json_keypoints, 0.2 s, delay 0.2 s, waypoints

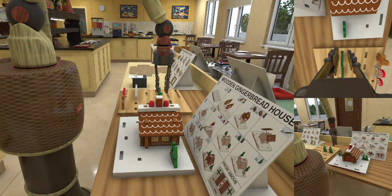R 556 181 160, 0 -1 -100, -98 -19 0, 27. Base. Camera 594 -718 445, -12 93 -35, 99 13 1
{"arm": {"points": [555.7, 182.1, 280.1, 579.3, 185.8, 160.1, 532.9, 176.9, 160.0]}, "base": [0.0, 0.0, 0.000]}

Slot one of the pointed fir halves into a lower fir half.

{"arm": {"points": [550.0, 256.6, 288.3, 572.9, 261.0, 168.3, 526.7, 251.8, 168.4]}, "base": [-0.2, 0.6, 0.000]}
